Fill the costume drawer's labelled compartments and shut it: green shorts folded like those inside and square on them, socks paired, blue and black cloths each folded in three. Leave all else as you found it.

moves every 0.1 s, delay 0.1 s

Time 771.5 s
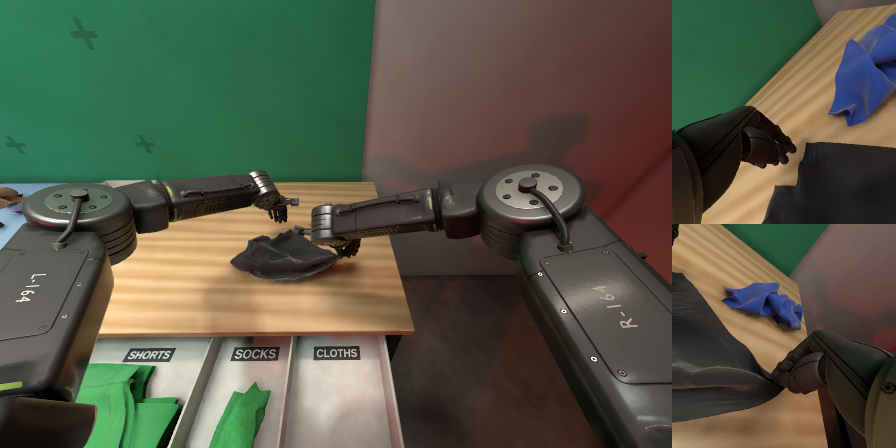C540 R504615356500600500541500591000t511536604i518540605m502541607r490538603l476540592e558542305 L457615391500600500504500400000t511452600i518459605m504466601r489459602l477458591e416550307 E505540

R499472509500491500500 L490472492t500507503
R499473509500491500500 L491474492500502501500i501499501m498492504
R499482506 L494482495t499507502
R500491502 L497490497
Lt499510503i501499500m498492503
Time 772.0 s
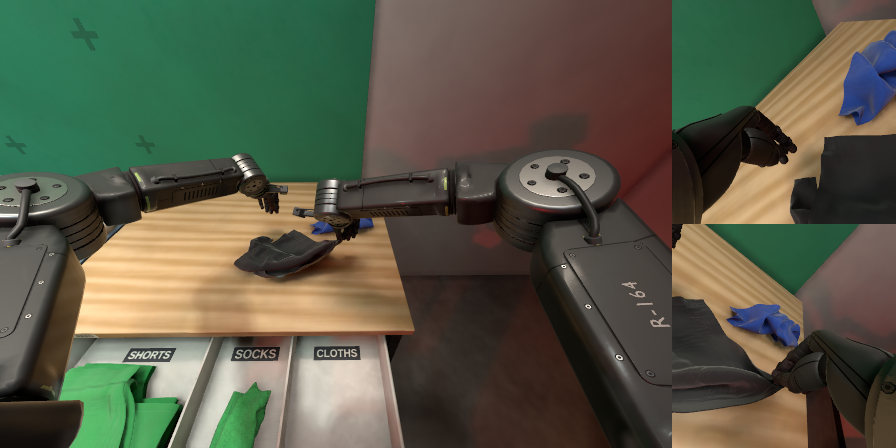C540 R503603361500600500529500596000t511536604i518539605m502542607r490538603l476540592e561537304 L452603388500600500501500400000t512453599i519459605m504466600r489458602l477456591e411544303 E505540

Lt499508503
Li501499500m498492504
L502500499t498507504i501499500m498493504
L504504499t498513505i502494501m497488505r500495500l499495501
L507509499t498524506i502484502m497478506r500490500l499487501
L509512500t498530505i502478501m497473505r500481501l500484501
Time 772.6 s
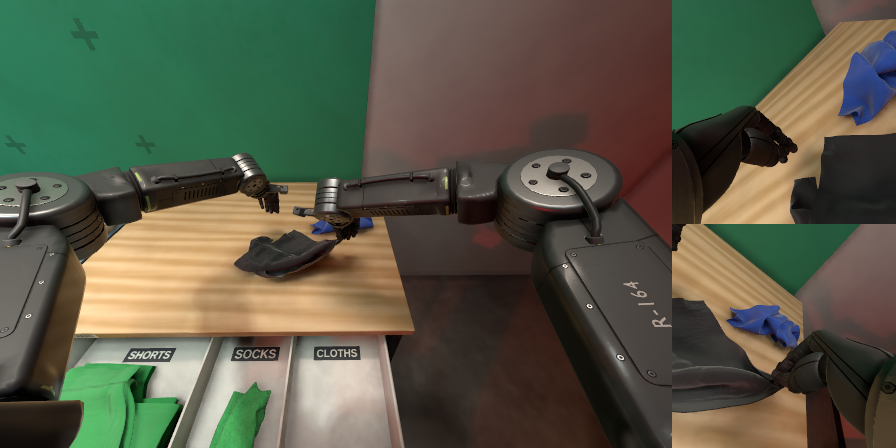C540 R503603361500600500529500596000t511536604i518539605m502542607r490538603l476540592e561537304 L453604388500600500501500400000t512454600i520459605m504465600r489457602l476455592e411544303 E505540

L509513500t497530504i500479499r499485500l501485500
L509512500t499515500m500489500r500491499
L509513499t500505499i498495499m501496500r501496499l501495499
L510513500500500500500t501501499m502498500
L510513500t501500500i498500500e511506506
